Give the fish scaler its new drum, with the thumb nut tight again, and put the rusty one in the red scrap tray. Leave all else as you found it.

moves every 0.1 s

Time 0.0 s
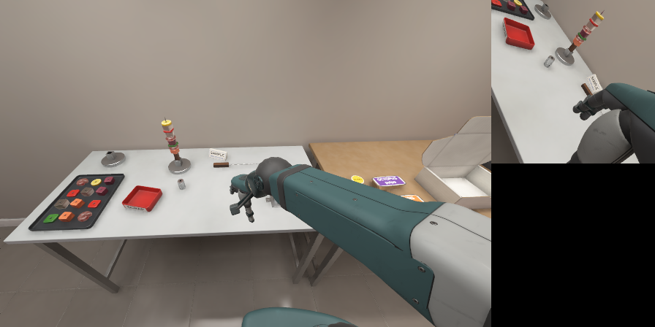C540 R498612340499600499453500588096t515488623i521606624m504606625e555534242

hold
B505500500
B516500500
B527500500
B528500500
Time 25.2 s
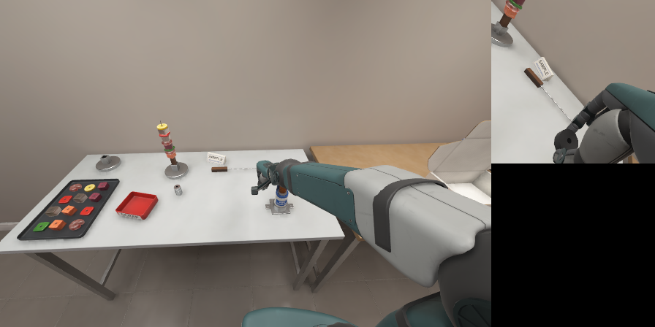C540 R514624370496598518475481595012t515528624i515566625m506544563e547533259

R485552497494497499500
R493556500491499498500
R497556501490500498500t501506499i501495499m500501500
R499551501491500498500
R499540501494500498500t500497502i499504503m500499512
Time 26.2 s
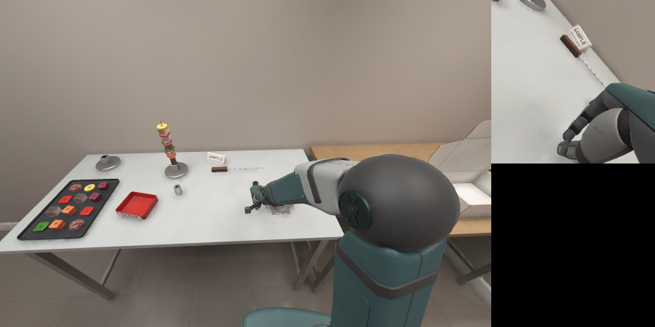C540 R511655369500600501473499596000t515540624i516556626m506543575e539538284

Ri501494499
R500498500t500501500i500497499
R500492500501500500500t500495501i499504501
R500483499503500501500t500485500i499515501
R501471499505500501500t500478500i499522500
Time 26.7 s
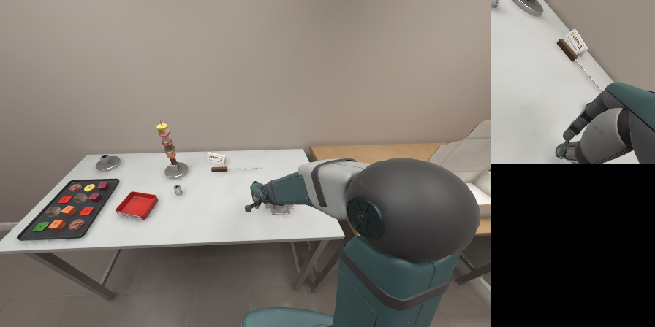C540 R511650369499600504473496596005t515532625i516561627m506543575e540537281

R501462499506500502500
R500453499508500502500t500489499
R501447498509500502500i500504499
R504445499509501503500
R510448501509503503500
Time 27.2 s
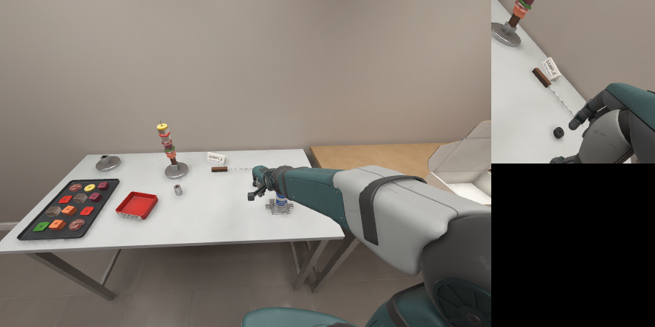C540 R512624369494598519474480595027t515518624i515576625m506543575e546533262

R525459506508506502500
R540471510506510501500
R549488513504512500500
R551502514503512500500
R541518512502510500500
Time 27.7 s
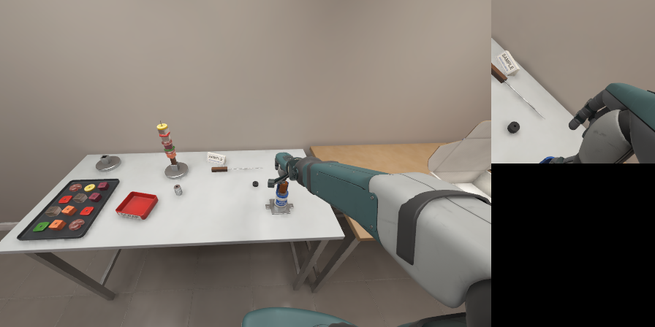C540 R533615375497596529492471595027t515518624i515576625m506543575e548533254

R528529508501507500500
R514530503
R506525501
R503520500
R501515500
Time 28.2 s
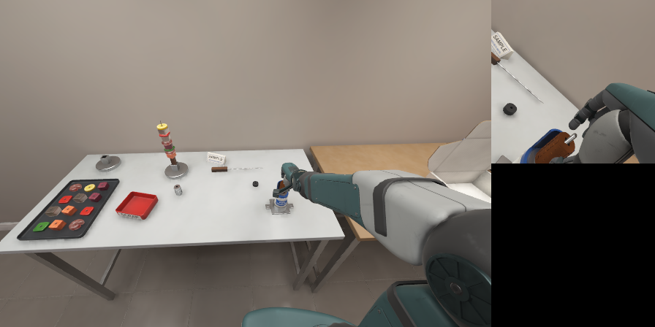C540 R538628376499596530496470595027t515518624i515576625m506543575e547533263

R500508500
hold
hold
Rt500506500i500496500
hold
Ri500496500
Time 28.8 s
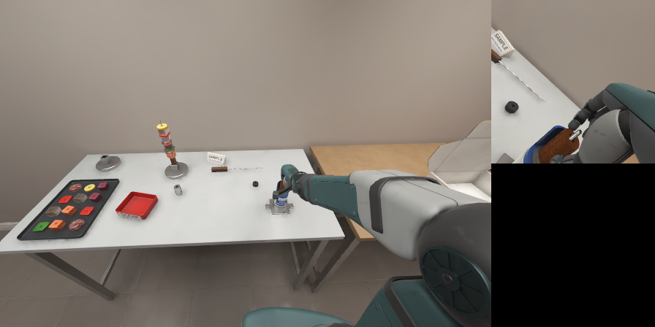C540 R538629376499596530496470595022t515522624i515573625m506543575e547533265

Rt500504500i500496500
Rt500504500i500496500
Ri500496500
Rt500499500i500496500
Rt500501500i500499500
Rt500506499i500495499m500500498
Rt501511498i501492498m500500497
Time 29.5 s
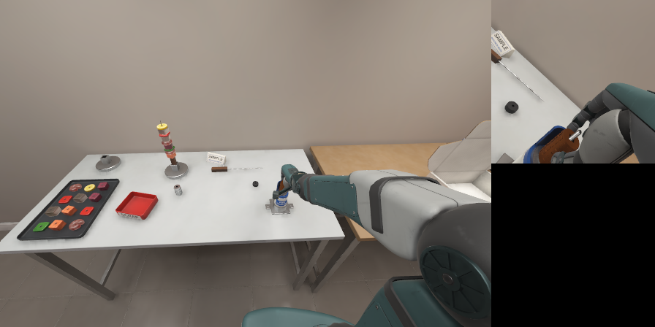C540 R538629376499596530496470595016t515525624i515569625m506543574e547533264

Ri501491498m500500497
Rt501511498i501490498m500500497
Rm500500497
Rm500500497
Rm500500497
R501499500
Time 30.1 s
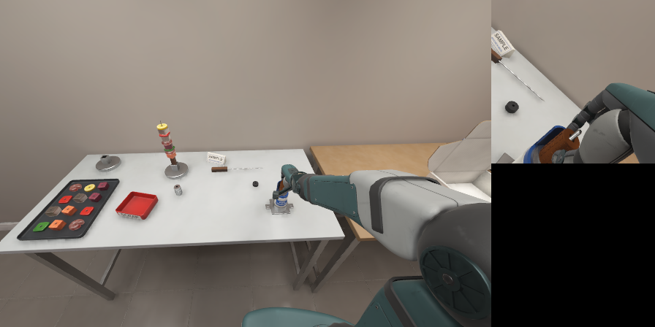C540 R538629376499596529496471595014t515526625i515568625m507544568e547533264

R500493500t501511497m500500497
R500485500
R500477500m500500497
R500473500
R500471500
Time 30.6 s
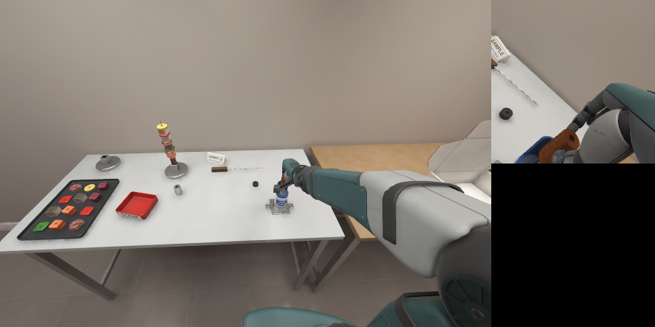C540 R538621376499596529496470595014t515526624i515568625m507544564e547533259

R500471500m500501498
R496468500500499500500
R489467500500497500500
R472477500500493500500
R456490500500489500500
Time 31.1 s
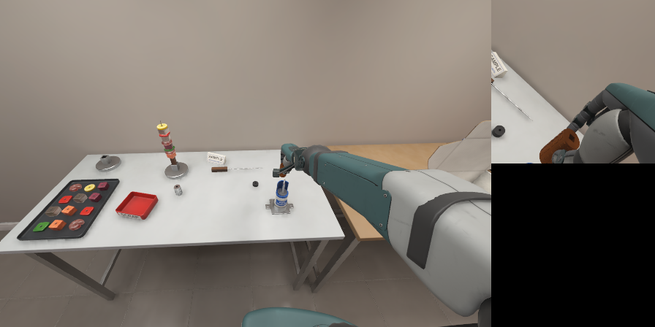C540 R533606376497596530491470595015t515526624i515568625m507545563e548533252

R446498500500487500500
R443500499500487500500
R441501499500487501500
R441502499500488501500
R441503499500488501500
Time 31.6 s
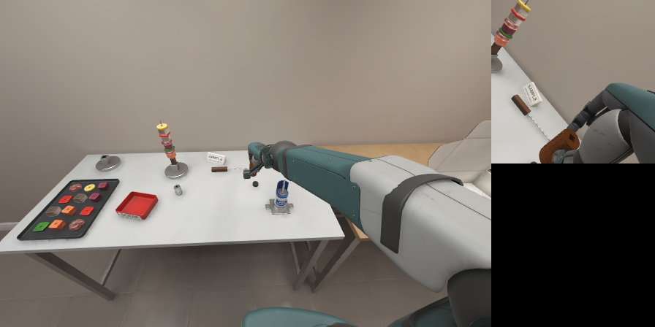C540 R505605376491596528470471591015t515526624i515568625m507545563e547533258

R441505498499488500500
R441507498499488500500
R440509498500489500500
R441511498500489501500
R442512498499490501500
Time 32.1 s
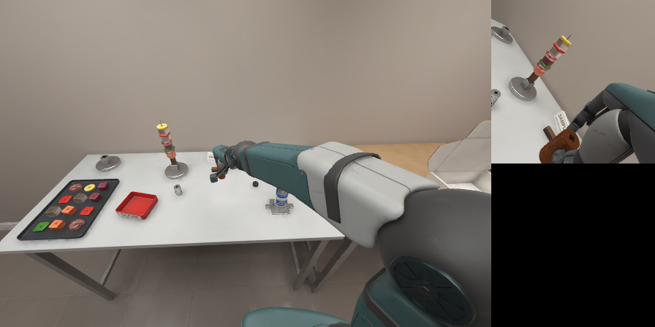C540 R475609376487596525452472583015t515526624i515568625m507545563e540534270

R442512498499491500500
R442513498499491500500
R442513498500491500500t500510498
R442513498500492500500
R443513499499492500500
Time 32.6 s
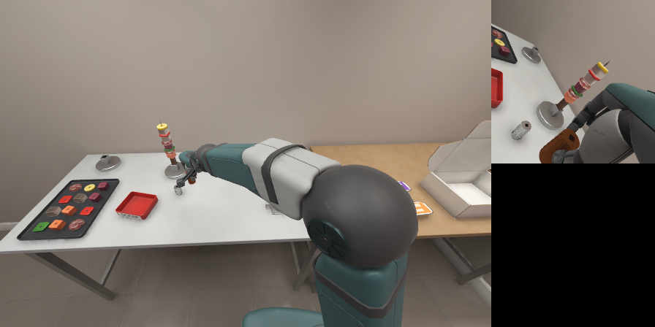C540 R446615375484596521439474575015t515526624i515568625m507545563e527539282

R443513499499493500500
R443513498500493500500
R443514498500493500500
R444515498500493500500
R445517498499494500500
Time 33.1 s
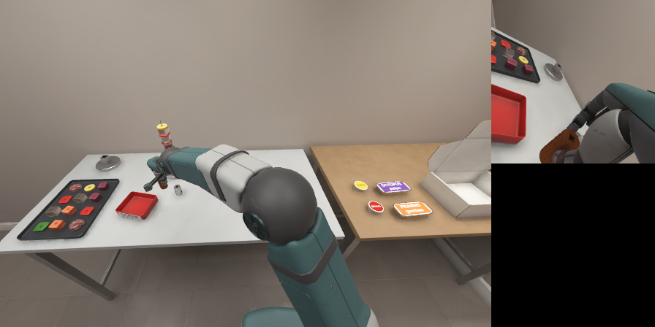C540 R417622375483597517429476566015t515526624i515568625m507545563e510550292

R446521499499495500500
R448525499499495500500
R452528499500495500500
R457528499500496500500
R464526499499497500500
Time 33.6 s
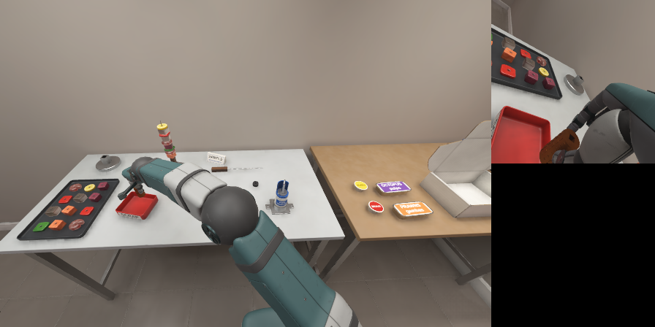C540 R392635374483598514423478560015t515526624i515568625m507545563e493569300

R471522499499498500500
R479515499500498500500
R486510499
hold
R498501500
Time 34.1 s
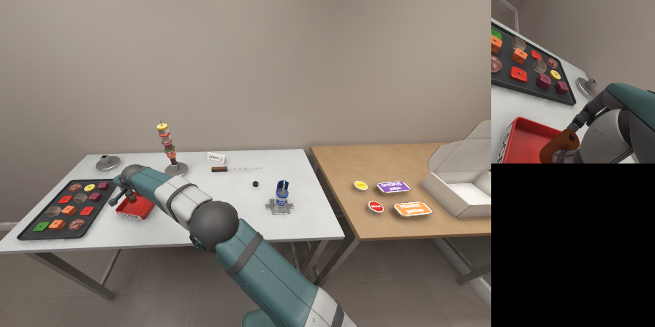C540 R382642374483598512421479558015t515526624i515568625m507545563e486581302

hold
hold
R500506500
R500512500
R500518500
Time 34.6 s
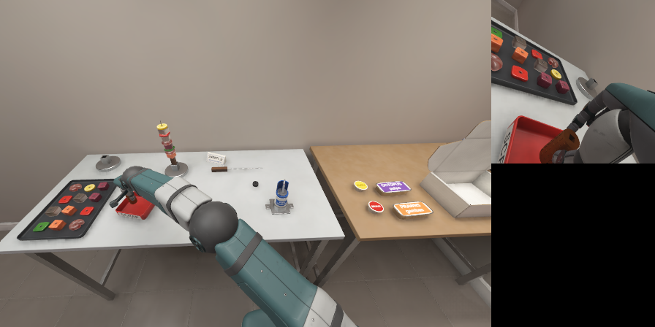C540 R381645374483598512421479558015t515526624i515568625m507545563e485582303

R501520500
R501517500
R500513500
R500510500
R500507499
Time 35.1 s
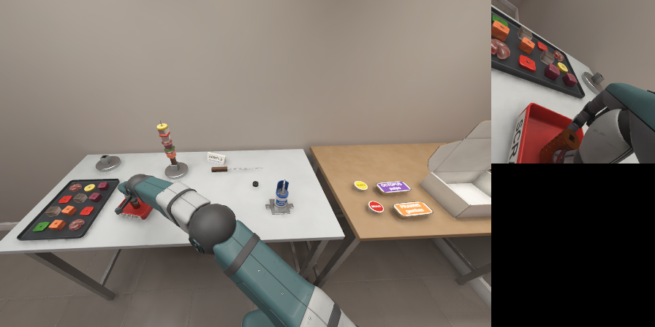C540 R381653374483598512421479558015t515526624i515568625m507545563e484585303

R501503500
hold
hold
hold
R500500499t500505499i501495499
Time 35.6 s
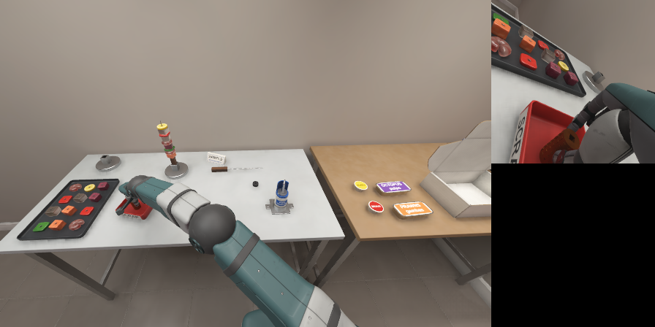C540 R382654374483598512422479558015t515526624i515568625m507545563e484585303

Rt501500500i500499500
R500500500t500498500i500502500
Rt500496500i500504500
Rt500491500i500509500m500499503
Ri500507500m500499506
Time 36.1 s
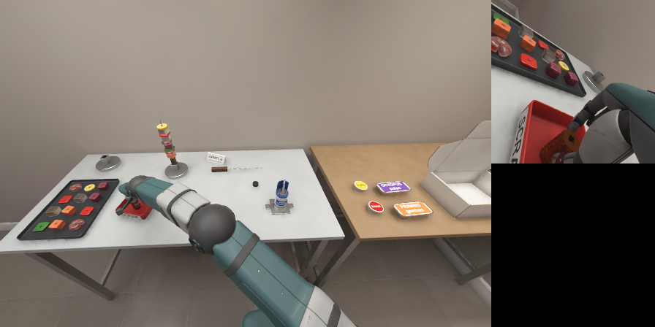C540 R381654374483598512421479558022t515521625i515572625m507544563e484585303

Rt500495500m500500507
Rt500499500m500500506
Rm500500506
hold
R500496500
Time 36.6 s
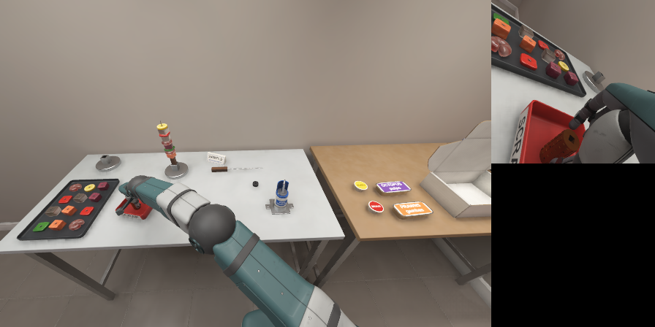C540 R381654374483598512421479558028t515517625i515577625m507543573e484585303

R500489500
R502480501
R505473502
R514471507502502502500
R528473514504504505500
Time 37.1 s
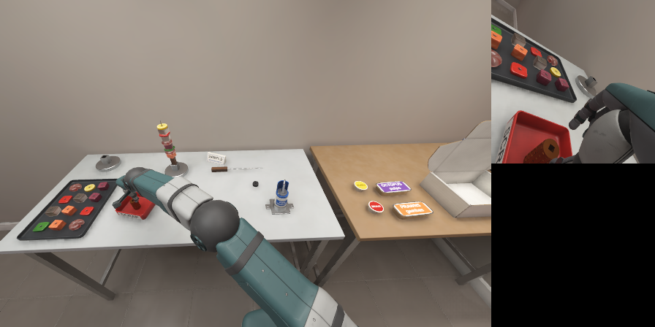C540 R384644376482597514422477559028t515517625i515577625m507544574e487579302

R538478520504506505500
R542484522502506503500
R543492524499507499500
R544500526495507494500
R541507525492507491500
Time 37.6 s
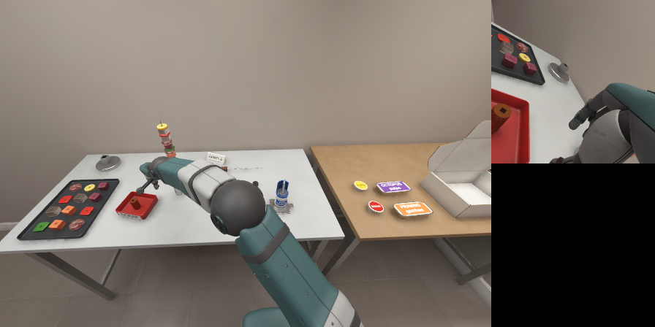C540 R405637387482597517430476567028t515517625i515577625m507544574e498567304

R536510523490506490500
R530511519491505491500
R524510515492504492500
R517508511494503494500
R512506508495502496500
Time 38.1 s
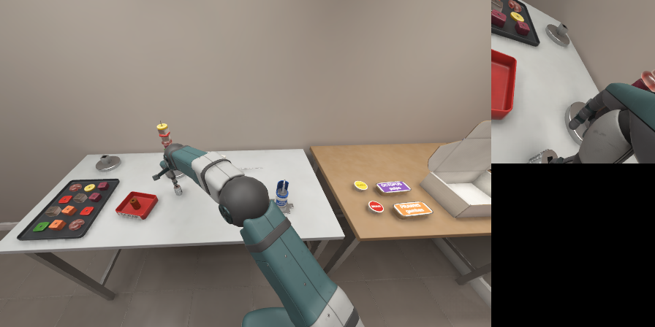C540 R420643395498600503434496575028t515517625i515577625m507544574e500571310

R507503505497501497500
hold
hold
R501500500
hold
hold
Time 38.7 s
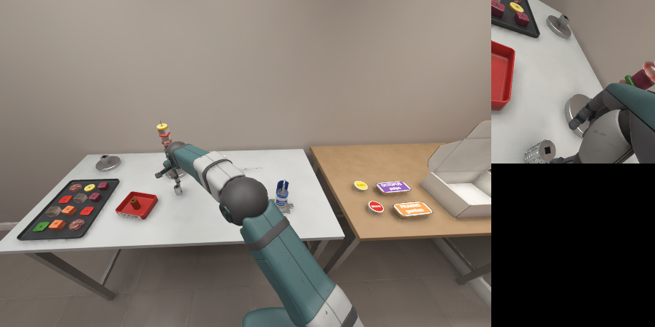C540 R422644397500600500435500576028t515517625i515577625m507544574e500573312

R500507498
R500515496
R500519496
R500518497
R500515499
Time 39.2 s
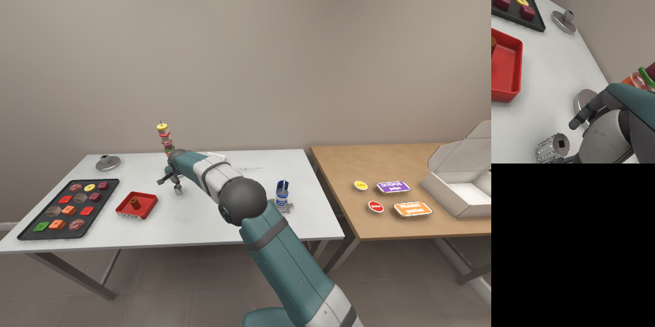C540 R422651395500600500434500576028t515517625i515577625m507544574e499574312

R500512499
R500508500
R500503500
hold
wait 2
Rt500506500i500495500
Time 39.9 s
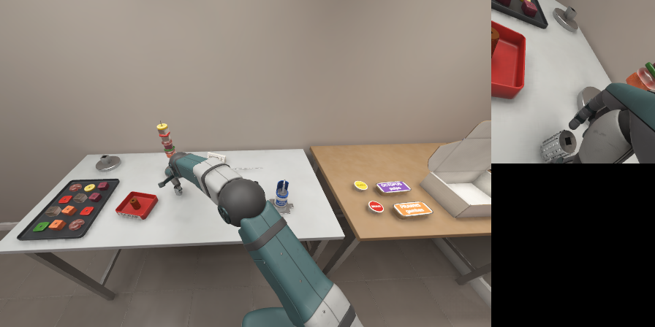C540 R422654395500600500434500576028t515517625i515577625m507544574e499575312

hold
Ri500495500
Rt500505500i500495500
Rt500505500i500495500
Rt500505500i500495500
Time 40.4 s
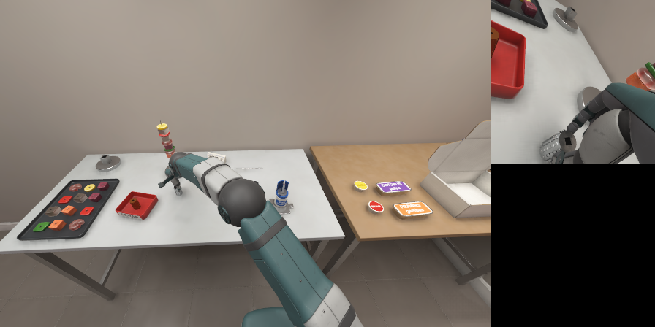C540 R422654395500600500434500576015t515525625i515568626m507544574e499575312

Rt500505500i500495500
Rt500503499i500497499
Rt500506498i500495498m500500498
Rm500500497
Rt501507499i501494499m500500497
Rt500506499m500500497
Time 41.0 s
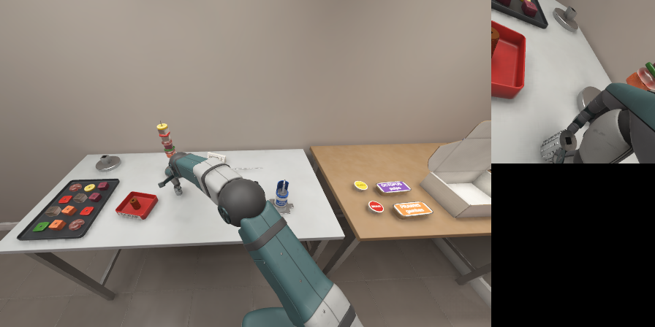C540 R422654395500600500434500576014t515527624i515568625m507544571e499575312

hold
Rm500500497
hold
hold
Rm500500498
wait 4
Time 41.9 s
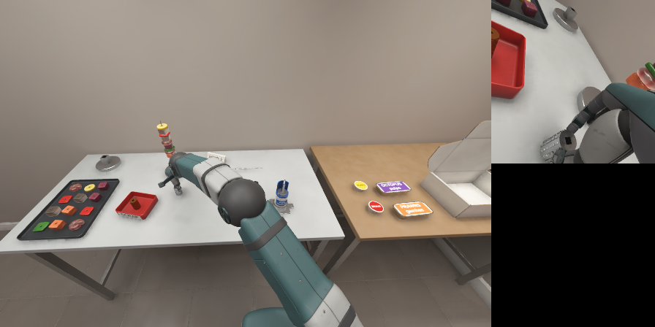C540 R422654395500600500434500576014t515527624i515568625m507544566e499575312

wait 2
Rt500502499i500498499m500500501
Rt500496500i500504500m500500502
Rt498496500i502505500m500500503
Rt492498500i508502500m500500503
Rt486503500i514497500m500500503
Rt484507500i515493500
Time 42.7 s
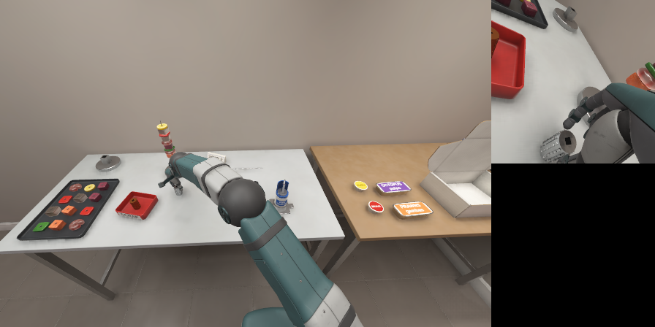C540 R422654395500600500434500576017t504525625i526570625m507544570e499575312

Rt489509500i510492500m500500502
Rt497508500i503492500
Rt503509500i497492499
Rt506508500i495492499m500500501
Rt506504500i496495499
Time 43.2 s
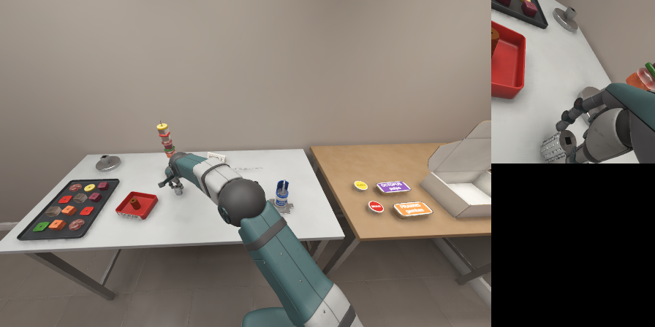C540 R422654395500600500434500576002t499534625i531560626m507544572e499575312

Rt506503500i497496499
Rt506502500i496497499
Rt506503499m500500501
Rt506503499i495497498
Rt507503499i495497498
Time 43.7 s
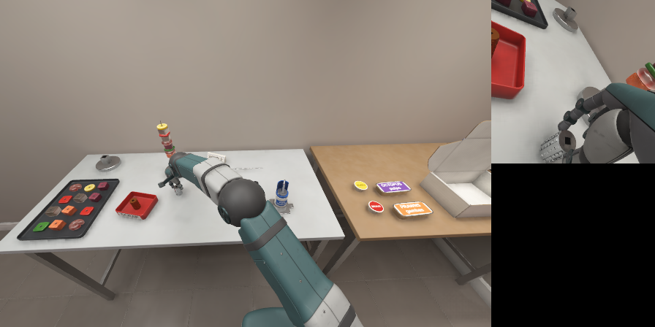C540 R422654395500600500434500576007t503531625i527563626m507544573e499575312

Rt507503499i495497498
Rt507504499
Ri497496499
Rt501499500i499502500
Rt499497500i501505500
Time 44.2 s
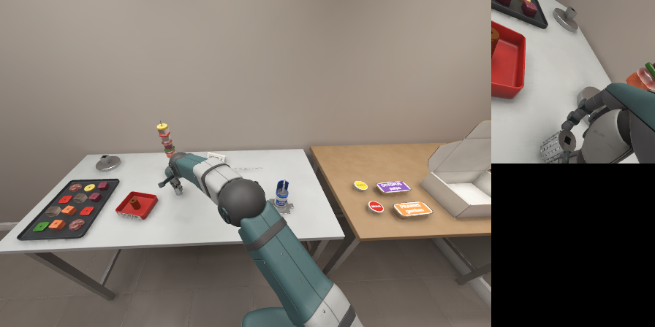C540 R422654395500600500434500576012t507528625i524566626m507544573e499575312

Rt498496500
Rt496498500i504502500
Rt493502500i506498500
Rt492505500i508495500
Rt493506500i507494500
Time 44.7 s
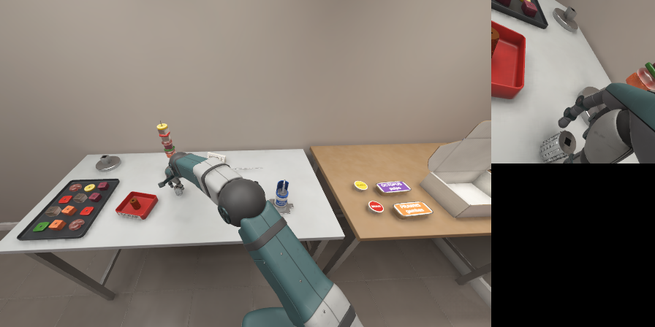C540 R422654395500600500434500576012t498528625i532566626m507544573e499575312

Rt497507500i502494500
Rt502508499i497493499
Rt506508500i494493499
Rt507505500
hold
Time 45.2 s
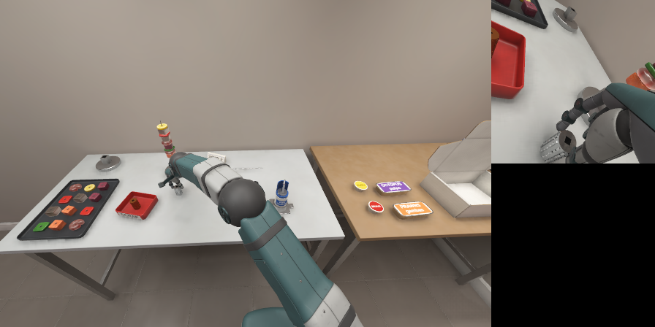C540 R422654395500600500434500576003t499534625i530561626m507544573e499575312

hold
Rt505503500
hold
Ri497496499
hold
